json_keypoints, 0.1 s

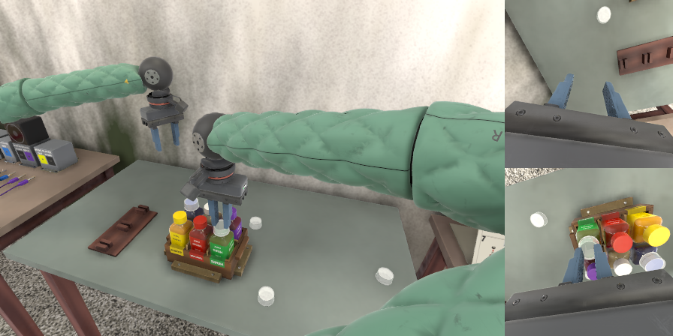R 550 -258 152, 0 0 -100, 0 100 0, 18. L 767 11 207, 0 0 -100, -88 47 0, 50. Camera 135 -451 556, 83 24 -50, 29 -96 2
{"right": {"points": [549.6, -257.7, 272.1, 549.9, -276.9, 152.1, 550.0, -238.4, 152.1]}, "left": {"points": [767.1, 11.3, 327.1, 736.1, 27.7, 207.1, 797.8, -5.5, 207.1]}}

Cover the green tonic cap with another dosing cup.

{"right": {"points": [549.7, -259.2, 287.0, 549.7, -293.7, 167.0, 549.9, -224.3, 167.1]}, "left": {"points": [768.4, 11.0, 326.2, 737.3, 27.4, 206.3, 799.1, -5.8, 206.2]}}
